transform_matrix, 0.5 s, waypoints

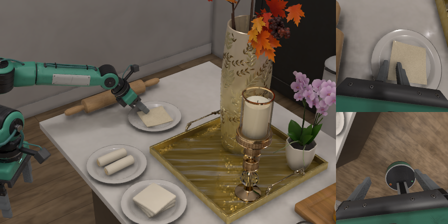R 584 60 1185, 0 0 -100, 0 -100 0, 110. L 716 827 936, 55 29 -78, 56 -82 9, 21. Camera 1093 -769 2033, -15 81 -56, 99 17 -1
right matrix: 1.000 0.000 -0.001 0.584 0.000 -1.000 -0.001 0.060 -0.001 0.001 -1.000 1.185; gripper: 0.110
left matrix: 0.617 0.561 0.551 0.716 0.492 -0.822 0.286 0.827 0.614 0.094 -0.784 0.936; gripper: 0.021

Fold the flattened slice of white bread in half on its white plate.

right matrix: 1.000 0.000 -0.001 0.585 0.000 -1.000 -0.001 0.061 -0.001 0.001 -1.000 1.185
left matrix: 0.617 0.562 0.551 0.717 0.493 -0.822 0.285 0.826 0.613 0.095 -0.784 0.934; gripper: 0.017
